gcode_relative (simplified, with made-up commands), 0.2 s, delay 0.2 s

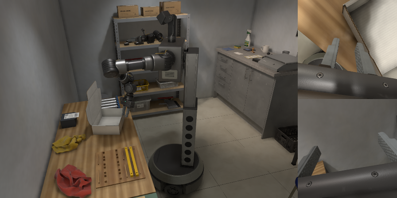R 517 -445 534, 100 5 -7, 5 -100 -3, 110. L 363 361 132, 21 29 -93, 83 -56 1, 31. Base. Camera -136 1705 964, 20 -87 -45, -98 -20 -4

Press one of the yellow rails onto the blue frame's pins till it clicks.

T2 G91 G1 X-4.2 Y7.7 Z0.0 A-0.1 B-0.1 C8.0 S31.2
